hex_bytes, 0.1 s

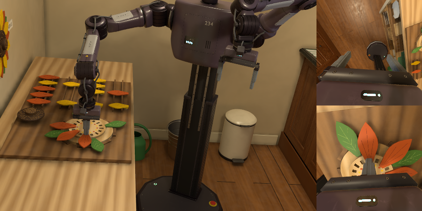R -219 920 1455, -1 100 0, -100 -1 -7, 0. L 336 559 1306, 0 100 0, -93 0 37, 110. Base. Camera 980, 5 46 88, 99 -10 0

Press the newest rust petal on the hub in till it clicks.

7F980778F7FB7FD811FFF804801802800800800000800800800
